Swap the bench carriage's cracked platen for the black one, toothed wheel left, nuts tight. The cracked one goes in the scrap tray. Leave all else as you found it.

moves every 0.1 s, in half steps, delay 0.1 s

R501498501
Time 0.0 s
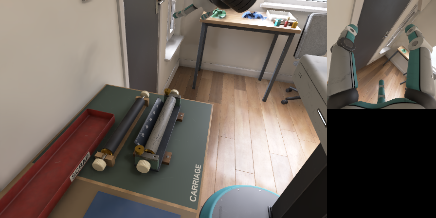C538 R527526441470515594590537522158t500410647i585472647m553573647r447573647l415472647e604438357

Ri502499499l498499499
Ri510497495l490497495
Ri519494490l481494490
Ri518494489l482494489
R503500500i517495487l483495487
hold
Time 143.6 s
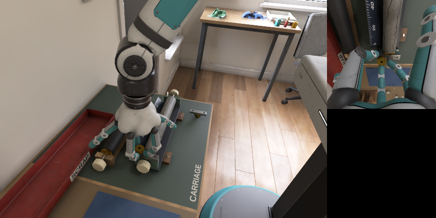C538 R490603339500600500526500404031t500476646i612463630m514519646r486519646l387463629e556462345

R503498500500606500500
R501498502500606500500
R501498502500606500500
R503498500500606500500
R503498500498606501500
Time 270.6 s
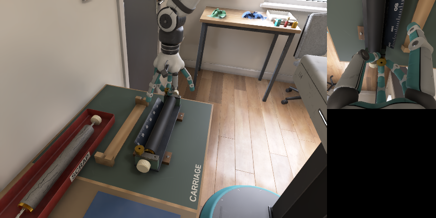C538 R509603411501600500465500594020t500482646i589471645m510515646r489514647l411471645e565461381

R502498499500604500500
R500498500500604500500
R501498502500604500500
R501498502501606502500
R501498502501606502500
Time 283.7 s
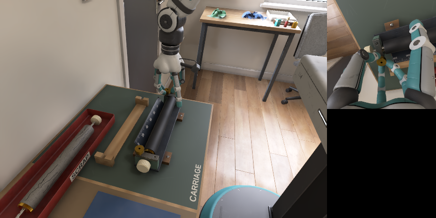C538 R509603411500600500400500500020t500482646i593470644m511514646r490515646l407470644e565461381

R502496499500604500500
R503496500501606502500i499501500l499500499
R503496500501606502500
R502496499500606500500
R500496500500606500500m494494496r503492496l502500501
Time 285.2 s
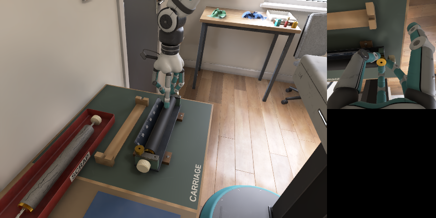C538 R509603411500600500600500508020t500482646i589471645m511515646r489515646l409470645e565461381

R502496499501562502500m500501500
Rt500499500m500501500r499500500
Rm500501500r499500500
Rt500497500m502502500r498502500
R501500502500492500500
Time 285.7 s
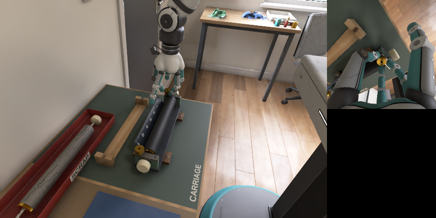C538 R509603411500600500596500471024t500480646i589471645m512517646r488516647l409470645e565460380

R503500500500456500500i506498497r498502500l495498497
R503498500500416500500t500499500i512496493m501501500r499502500l488496492
R503498500500398500500t500499500i513495492m501501500l487496492
R503498500500394500500t500499500i513496491l487496491
R503498500500394500500i510497493m500501500l490497492
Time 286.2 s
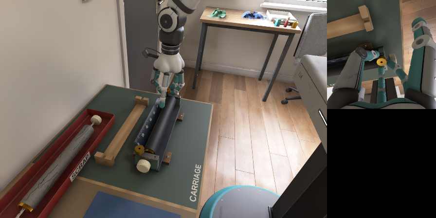C538 R509603411500600500598500522030t500477646i599468639m514518646r486519646l399467639e565460381

R500498500500394500500i508497494
R500498500500394500500i506498495
R503498500500394500500l496499496
R503498500500394500500i502499498
R503498500500394500500
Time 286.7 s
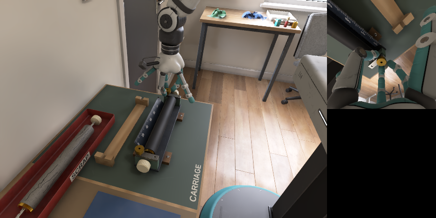C538 R509603411500600500534500594031t500476646i611464630m514519646r486519646l391465633e565460380

R502498499500394500500l498499498
R502498499500394500500
R501498502500394500500
R501500502500394500500l496499496
R503500500500394500500
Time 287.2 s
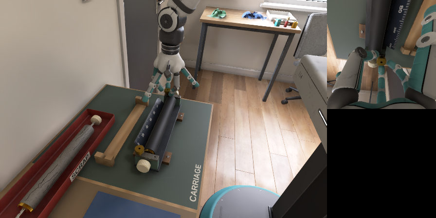C538 R509603411500600500440500580031t500476646i612463629m514519646r486519646l391465633e565460380

R502498499500394500500
R502498499500394500500l498499498
R503498500500394500500
R503498500500394500500
R503498500500394500500l496499496
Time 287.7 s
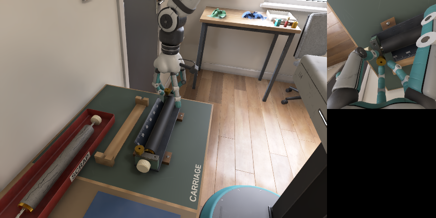C538 R509603411500600500400500493031t500476646i612463629m514519646r486519647l391465633e565460381

R500498500500394500500
R500498500500394500500
R503498500500394500500
R503500500500394500500
R503498500500394500500
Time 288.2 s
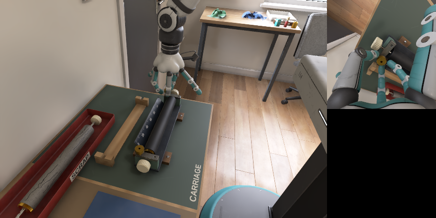C538 R509603411500600500452500412031t500476646i612463629m514519646r486519647l391465632e565461381

R502498499500394500500
R502498499501396502500r500499500
R503500500501396502500t500504500m498497500r502497500
R503498500500394500500r503496500
R503498500500422500500t500505500m497496500r503496500
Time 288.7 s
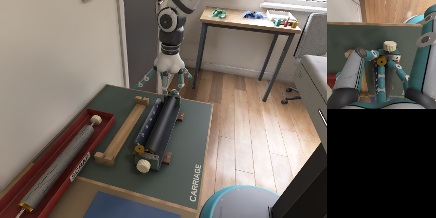C538 R509603411500600500547500412030t500477646i612463629m513519646r487518647l391465632e565461380

R501498502500466500500t500502500m499498500r501499500
R503498500500496500500t500503498i499500501m498498498r502497498l497499497
R502498499500508500500t500507496i495502505m497495497r504494496l501500500
R502498499500536500500i494502505l504501503
R501498502500574500500i494502505m497496498l505502504
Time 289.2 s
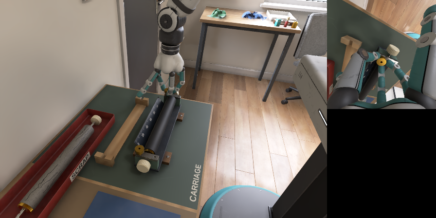C538 R509603411500600500571500429021t500482646i610464632m511515646r489515646l393465634e565461380

R503498500500598500500t500507497i494502505m496496498l504501503
R503498500500604500500t500508496i494502505m495495497r504493496
R503498500500606500500t500509495i494502504r505493496l501500500
R503498500500606500500i495502503
R502498499501606502500i496501502
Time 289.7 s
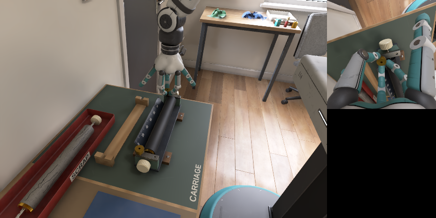C538 R509603411501600500497500400020t500482646i601467639m511515646r489515646l401468641e565461381

R502498499500606500500i494502503r505492496
R502496499500604500500i493502504
R503498500500604500500
R503498500500606500500i495502503
R502498499500606500500
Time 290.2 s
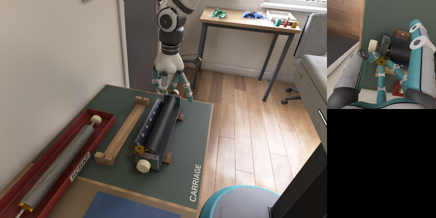C538 R509603411500600500415500447020t500482645i593470643m511515646r490515646l405469643e565461381

R502498499500606500500
R502496499500604500500
R503496500500604500500
R502498499500606500500
R502498499500606500500
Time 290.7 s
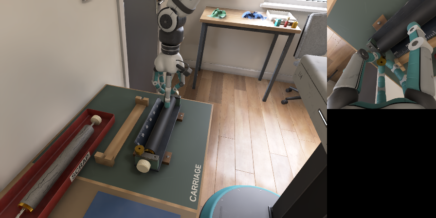C538 R509603411500600500409500542020t500482645i590471645m511515646r489515646l405469643e565461381

R502496499500606500500
R503496500500606500500
R503498500500604500500
R500498500500604500500
R500496500501606502500
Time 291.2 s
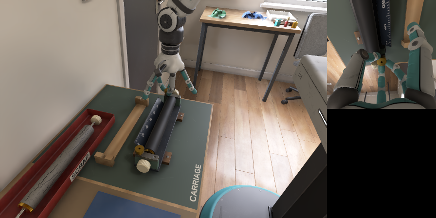C538 R510603411500600500485500599020t500482645i590471645m511515646r490515646l405469643e565461381

R502496499501606502500
R502498499500606500500
R501498502500606500500
R501496502500604500500t500508496m494494496
R502496499500604500500
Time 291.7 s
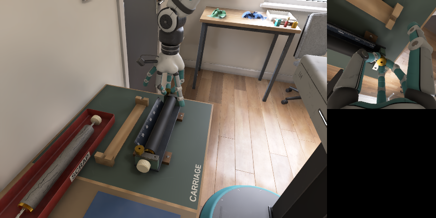C538 R509603411500600500575500566020t500482645i590471645m511515646r490515646l405469643e565461381

R502498499500606500500t500505498m497497498r503495497l497499498
R503498500501606502500t500501500m500499500r500499500l499500500
R501496502501592502500t500499500m501500500r500501500
R502496499500552500500m500501500r500501500
R502498499t500499499m500501499r499500499
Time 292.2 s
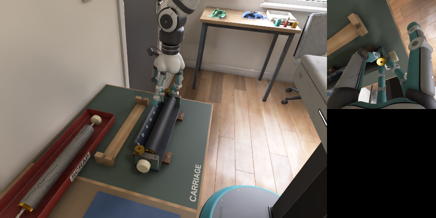C538 R509603411500600500598500478022t500481646i590471645m512515646r489516647l405469643e565460381

R503500500500502500500m500501499r499500499l501500500
Rt500497500i504499498m501503500r498503500l497499498
R503498500500488500500t500498500r498503500l498499499
R502498499500448500500i508497495l495498497
R500498500500412500500t500499500i512496492m501501500l490497493
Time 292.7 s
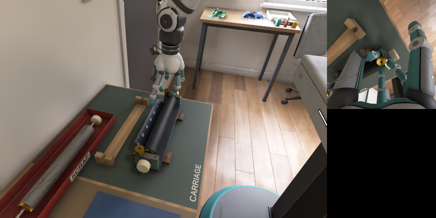C538 R510603411500600500597500474028t500478646i592470644m513518646r487518646l403468642e565461381

R501498502500398500500t500499501i513496491l493498495
R503498500500396500500t500498501i512496491m501501501l490497492
R503498500500396500500i509497493
R502498499498396501500i506498495l493498494
R502498499498396501500i504499497
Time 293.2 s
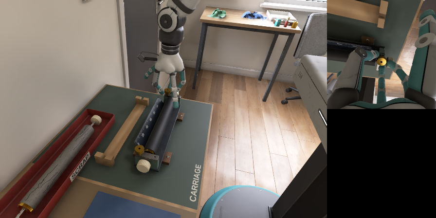C538 R509603411500600500574500567032t500476647i610464632m514520647r487519646l390464632e565461381

R503500500500396500500i502499498
R503500500500396500500
R501498502500396500500
R501498502500396500500
R503498500500396500500
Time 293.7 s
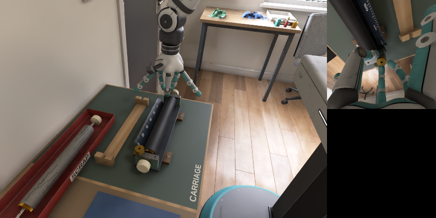C538 R509603411500600500495500600032t500476647i612463629m514520647r487519646l388464630e565461381

R502498499500396500500
R502498499500396500500
R502498499500396500500
R503498500500396500500
R501498502500396500500
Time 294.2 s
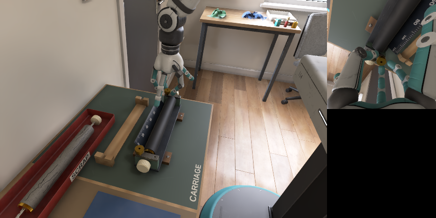C538 R509603411500600500410500543032t500476647i613463629m514520647r487519646l388464630e565460380

R501498502500396500500
R503500500500396500500
R503500500500396500500t500503500m498497500r500499501
R502498499500396500500t500505500m497495500r502496501
R502498499500410500500t500505500m497495500r502496500
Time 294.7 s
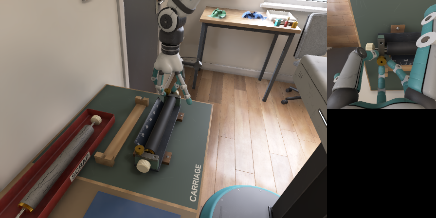C538 R509603412500600500409500458031t500477647i613463629m514519647r486519646l388464630e565461381

R502498499500450500500t500505500m497495500r504495500
Rt500504498m497496498r503496498
R503500500500506500500t500515491i496502504m492489492r508489492l502500502
R503500500500514500500t500523484i494502505m487483486r512483486l506502505
R503498500500520500500t500521486i494502505m488484488r511484488l507502506
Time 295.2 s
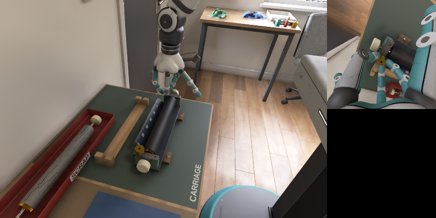C538 R509603411500600500432500427019t500482646i611464631m510514646r489514646l389464631e565461381

R503496500500534500500t500523484i494502505m487482486r512483487l506502505
R503496500500564500500t500524483i494502505m486481485r514482486l506502505
R502496499500592500500i494502504m486480484r514481485l506502505
R502496499500604500500t500524483i494502504l506502504
R503496500500606500500i493502504l503501502
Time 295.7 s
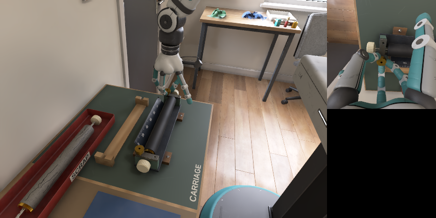C538 R509604411500600500406500465018t500483645i602467638m510514646r490514646l397467638e565461381

R503496500500604500500i493502504l502500501
R502496499500604500500i493502504l503501502
R502496499500606500500i493502503
R503496500500606500500
R503496500500604500500
